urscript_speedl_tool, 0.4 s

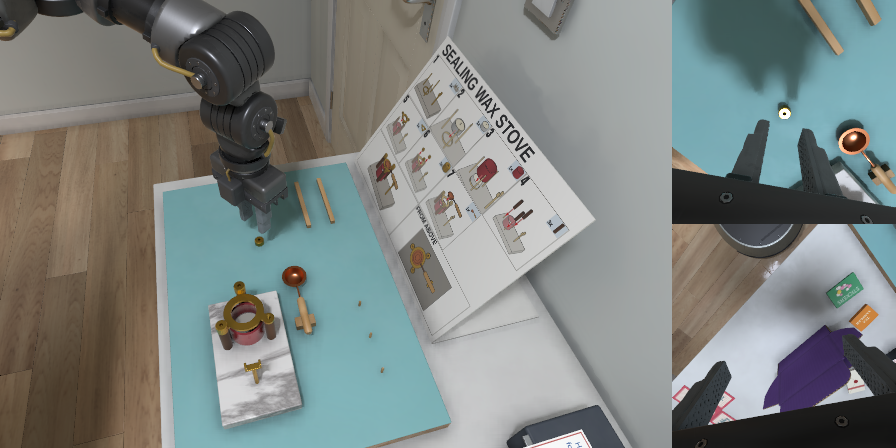R -48 301 -144, 0 100 0, 28 0 96, 110. L -108 570 466, 0 100 0, 78 0 -63, 30. Base. Camera 663, 3 78 63, 100 -4 0

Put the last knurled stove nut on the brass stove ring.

speedl(in_tool([0.000, 0.000, 0.000, 0.00, 0.00, 0.00]), a=5) # right
rq_move(0) # right
speedl(in_tool([0.003, 0.002, 0.090, 0.00, 0.00, 0.00]), a=5) # left
rq_move(186) # left
set_base([0.000, 0.000, 0.000])
